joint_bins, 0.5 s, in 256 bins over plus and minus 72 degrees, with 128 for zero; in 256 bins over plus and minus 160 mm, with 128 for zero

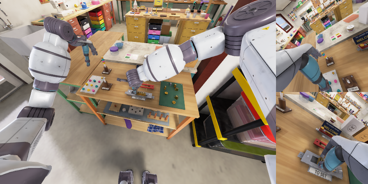R joints 117 16 -126 108 -127 67 -60, 644 48 891, -8 3 -100, 97 -22 -8, 4, tips 22 40 153, 24 74 155, 9 56 78. L joints 57 38 -10 103 38 -96 16, 763 381 1098, 0 0 -100, -100 0 0, 119, tips 21 13 152, 30 -130 154, 6 -130 154. Torso joints 512. Base. Camera 168 5 1477, 62 4 -79, 6 -100 0

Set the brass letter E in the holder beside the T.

126 126 126 131 117 134 138 0 128 128 128 128 128 128 128 128 128 128 128 128 128 128 128 128 255 128 128 128 128 128 128 128 128 128 128 128 128 128
